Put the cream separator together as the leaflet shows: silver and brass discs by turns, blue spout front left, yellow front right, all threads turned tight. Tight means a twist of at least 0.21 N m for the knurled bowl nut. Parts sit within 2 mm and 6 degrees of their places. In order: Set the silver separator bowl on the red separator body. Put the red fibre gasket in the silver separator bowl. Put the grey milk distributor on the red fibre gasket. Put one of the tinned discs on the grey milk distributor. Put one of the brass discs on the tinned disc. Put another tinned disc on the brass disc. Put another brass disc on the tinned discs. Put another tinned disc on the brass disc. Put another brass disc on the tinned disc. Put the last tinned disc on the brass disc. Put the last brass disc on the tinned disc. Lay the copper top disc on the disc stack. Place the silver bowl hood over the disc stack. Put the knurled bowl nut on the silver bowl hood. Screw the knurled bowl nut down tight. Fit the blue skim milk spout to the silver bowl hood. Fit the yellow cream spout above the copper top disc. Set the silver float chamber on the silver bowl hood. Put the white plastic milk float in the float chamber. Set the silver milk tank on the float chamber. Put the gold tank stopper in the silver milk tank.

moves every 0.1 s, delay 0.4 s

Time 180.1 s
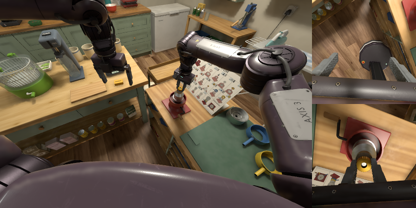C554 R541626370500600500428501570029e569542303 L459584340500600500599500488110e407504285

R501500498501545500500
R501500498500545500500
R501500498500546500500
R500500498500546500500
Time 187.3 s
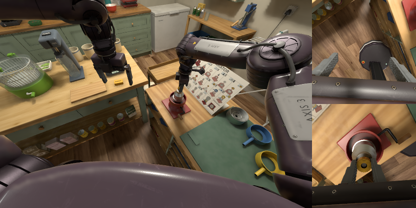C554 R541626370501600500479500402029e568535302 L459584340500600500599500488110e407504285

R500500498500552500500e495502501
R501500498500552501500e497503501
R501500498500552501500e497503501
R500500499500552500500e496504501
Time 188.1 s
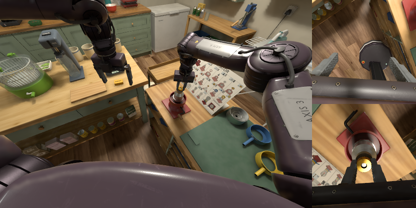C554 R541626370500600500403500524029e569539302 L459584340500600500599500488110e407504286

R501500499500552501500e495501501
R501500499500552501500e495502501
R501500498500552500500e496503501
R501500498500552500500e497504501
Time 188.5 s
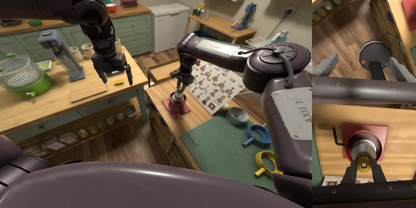C554 R541627370500600500449500586029e569540302 L459584340500600500599500488110e407504286

R501500498500552500500e497504501
R501500498500552500500e496503501
R501500498500552500500e498501500
R501500498500552500500e496503501
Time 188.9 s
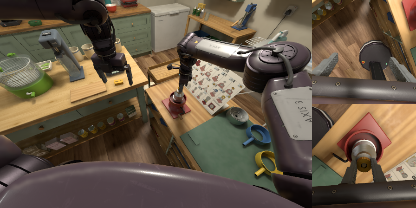C554 R541627370500600500526500597029e569539302 L459584340500600500599500488110e407504286

R501500498500553500500e496503501
R501500498500553500500e495502501
R501500498500552500500
R501500498500552500500
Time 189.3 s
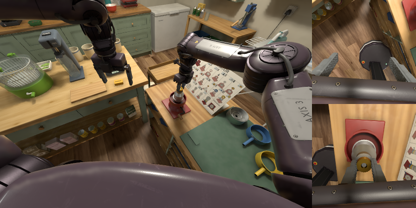C554 R541627370500600500587500549029e569539302 L459584340500600500599500488110e407504285

R501500498500548500500e497510502
R501500498500529500500
R500500498501510500500
hold
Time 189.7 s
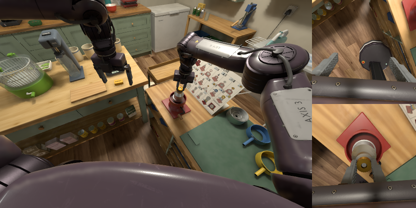C554 R541627370500600500596500471029e569540303 L459584340500600500599500488110e407504285

hold
R501500498500500500510
hold
hold
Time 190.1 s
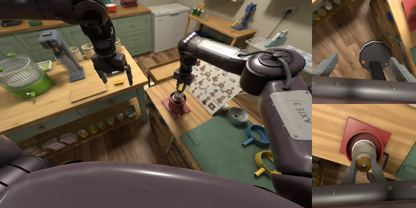C554 R541627370500600500579500438029e570543303 L459584340500600500599500488110e407504286

hold
R501499498500496500500
R501499498500477500500
R500499498500458500500
R500499498500449500500e494491499
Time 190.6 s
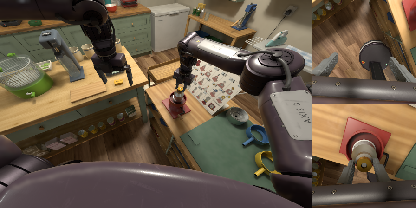C554 R541627370500600500579500438039e570543303 L459584340500600500599500488110e407504286

R501499498500447500500
R501499498500447500500
R501499498500448500500
R501500498500448500500
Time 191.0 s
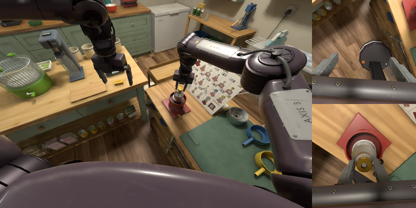C554 R541627370500600500597500478039e569541303 L459584340500600500599500488110e407504285

R501499498500447500500
R501499498500447500500e496498500
R501499498501447501500e499502501
R501500498500448500500e498505501
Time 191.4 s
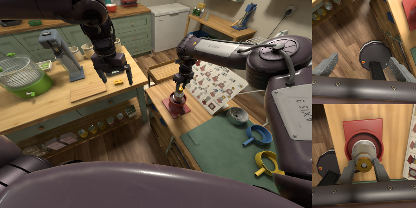C554 R541627370500600500583500555039e568536302 L459584340500600500599500488110e407504285

R501500498500448500500e496504501
R501500498500447500500e497504501
R501499498500447500500
R500499498500448500500e496503501
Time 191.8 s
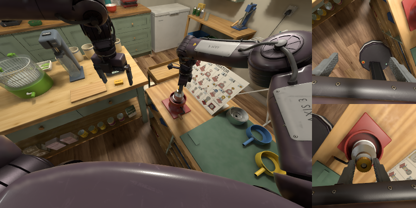C554 R541627370500600500517500599039e568534301 L459584340500600500599500488110e407504286

R500499498501447500500e497505502
R502500498501447500500e499503501
R502499498500447500500e497504501
R501499498500447500500e495505502
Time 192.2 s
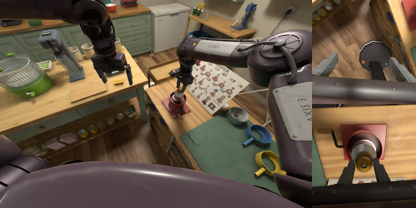C554 R541627370500600500440500580039e567534301 L459584340500600500599500488110e407504285

R500500498500448500500
R500499499500448500500e496500500
R501499498500447500500e497504501
R501500498500447500500e498505501
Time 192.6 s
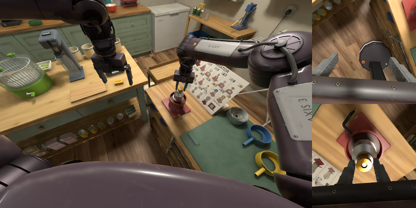C554 R541627370500600500401500512039e568534301 L459584340500600500599500488110e407504285

R501500498500447500500e498505501
R501499498500448500500e497503501
R501499498500448500500e497503501
R501499498500447500500
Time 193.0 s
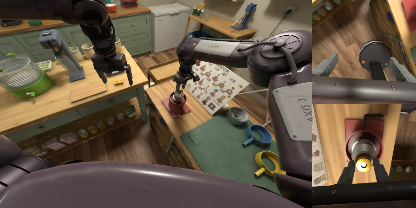C554 R541627370500600500423500436039e568534301 L459584340500600500599500488110e407504285

R501500498500451500500
R501499498500469500500
hold
hold
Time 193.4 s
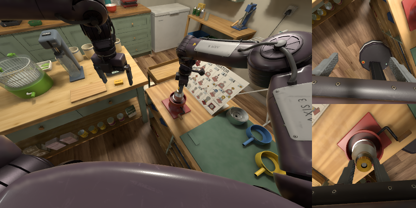C554 R541627370500600500493500400039e568534301 L459584340500600500599500488110e407504285

R501500499500501501482
hold
R501499498500500500500
hold
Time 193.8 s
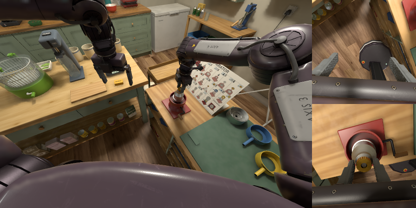C554 R541627370500600500530500405039e567532301 L459584340500600500599500488110e407504286

hold
hold
hold
hold
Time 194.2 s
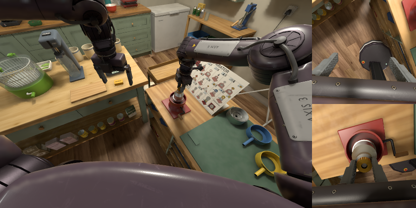C554 R541627370500600500530500405031e567532301 L459584340500600500599500488110e407504285

R500499498500522500500
R500499498500544500500
R501499498500552500500
R501499498500552500500
R501499498500552500500
R501499498500552500500
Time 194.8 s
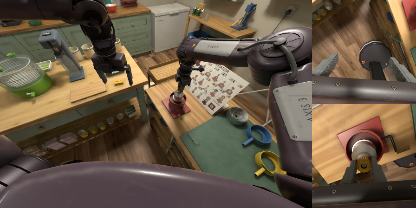C554 R541627370500600500507500400030e567533301 L459584340500600500599500488110e407504285

R501499498500552500500e497510502
R501499498500552500500e497505501
R500499498501552500500e496501501
R500500498500552500500
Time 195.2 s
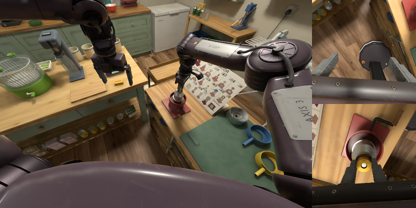C554 R541627370500600500433500426030e569538302 L459584340500600500599500488110e407504285

R501500498500551500500e495503501
R501499498500551500500e496498500
R500499498500552500500e495502501
R500499498500552500500e496503501
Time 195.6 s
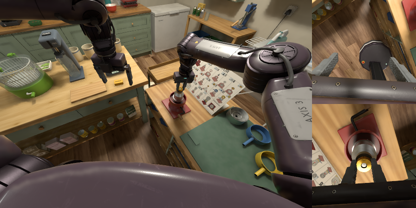C554 R541627370500600500400500496029e569540302 L459584340500600500599500488110e407504285

R501499498500552500500e496503501
R501500498500552500500e495502501
R500499498500552500500e495502501
R500499498500552500500e496503501
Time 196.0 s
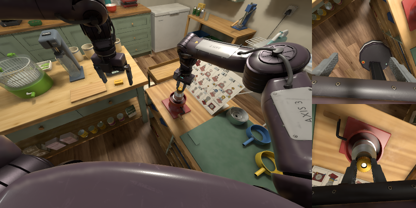C554 R541627370500600500427500568029e569540302 L459584340500600500599500488110e407504285

R501499498500552500500e496503501
R501499498500552500500e495502501
R501499498500552500500e495502501
R500499498500552500500e496504501
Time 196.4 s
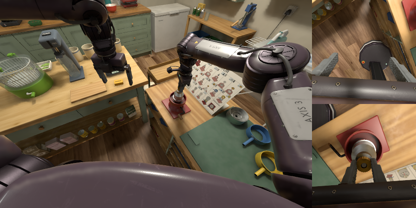C554 R541627370500600500498500600029e569540302 L459584340500600500599500488110e407504285

R500499498500552500500e495503501
R501499498500552501500e496501501
R501499498500552501500e497503501
R500499498500552500500e496504501
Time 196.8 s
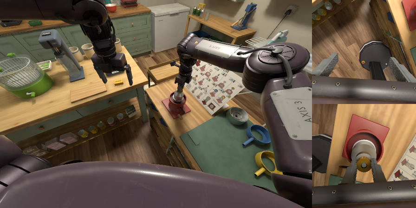C554 R541627370500600500570500571029e569540302 L459584340500600500599500488110e407504285

R500499498500553500500
R500499498501549500500e499507501
R501499498501530501500
hold
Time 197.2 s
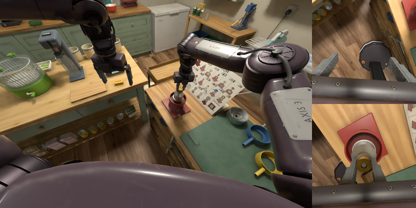C554 R541627370500600500600500499029e569540302 L459584340500600500599500488110e407504285

hold
R500499499500500500500
hold
hold
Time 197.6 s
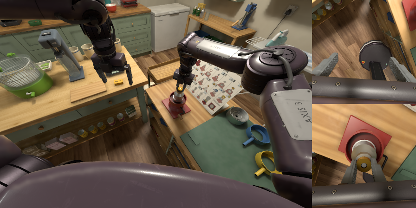C554 R541627370500600500584500446029e570541302 L459584340500600500599500488110e407504285

R501499498501500501510
hold
hold
R500499498500500500500
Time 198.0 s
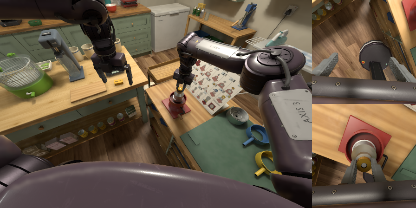C554 R541627370500600500584500445029e569542303 L459584340500600500599500488110e407504285

hold
R501500498
R501500498500496500500
R501500498500478500500
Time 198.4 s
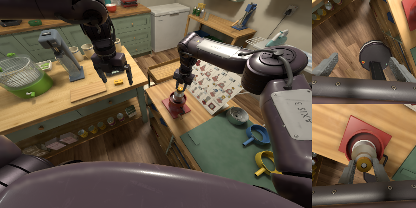C554 R541627370500600500584500445039e570541302 L459584340500600500599500488110e407504285

R501499498500459500500
R501499498500450500500
R500499498501448500500e495490499
R501499497501448500500
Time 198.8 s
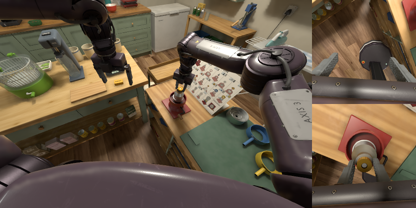C554 R541627370500600500588500452039e569542303 L459584340500600500599500488110e407504285

R502499497500448500500
R501500498500448500500
R501499498500448500500e494500501
R501499498500448500500e497503501
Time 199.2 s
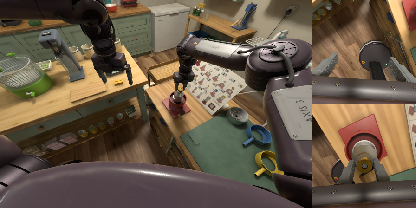C554 R541627370500600500597500525039e569538302 L459584340500600500599500488110e407504285

R501500498500448500500e496506502
R501499498500448500500
R501499498501448500500e496501501
R501499498501448500500e498503501
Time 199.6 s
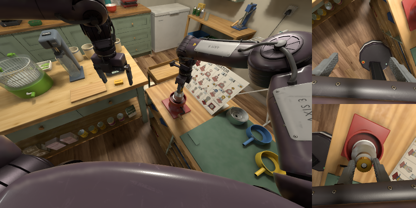C554 R541627370500600500549500587039e568534301 L459584340500600500599500488110e407504285

R501500498500448500500e495505502
R501499498500448500500e495504502
R501499498500448500500e497504501
R501500498501448500500e497502501
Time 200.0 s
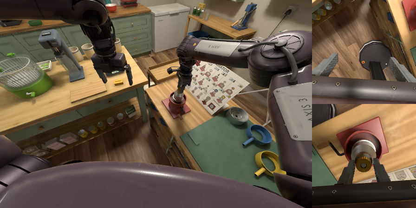C554 R541627370500600500472500596039e568534301 L459584340500600500599500488110e407504285

R501500498501449500500e496501501
R501499498500448500500e496503501
R500499498500448500500e495505502
R500499498500448500500e496503501
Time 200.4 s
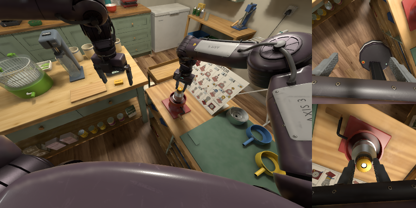C554 R541627370500600500411500546039e568535302 L459584340500600500599500488110e407504285

R501499498500448500500e496503501
R501499498500448500500e496503501
R501500498500448500500e496503501
R501499498500448500500e496503501
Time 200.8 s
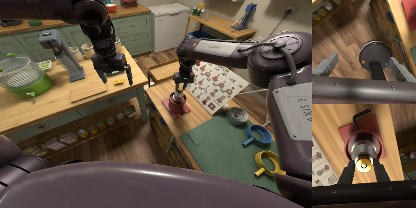C554 R541627370500600500405500469039e568535302 L459584340500600500599500488110e407504285

R501499498500448500500e497504501
R501499498500448500500
R501500498500452500500
R501499499500470500500
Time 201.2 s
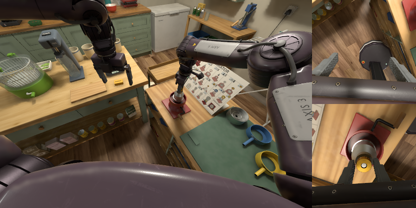C554 R541627370500600500456500410039e568534301 L459584340500600500599500488110e407504285

R501499498
hold
R501500498500500501482
hold
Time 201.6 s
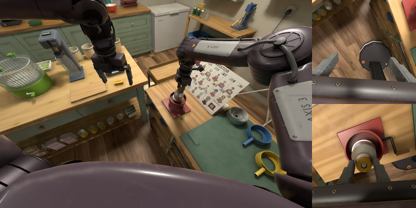C554 R541627370500600500527500404039e567532301 L459584340500600500599500488110e407504285

hold
hold
hold
hold
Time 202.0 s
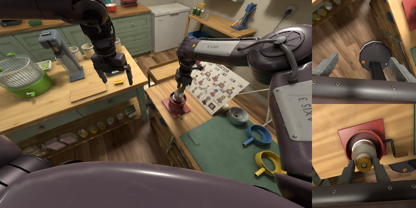C554 R541627370500600500531500405039e567532301 L459584340500600500599500488110e407504285

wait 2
R501499498500522500500
R501499498500545500500
R501499499500552500500
R501499499500552500500
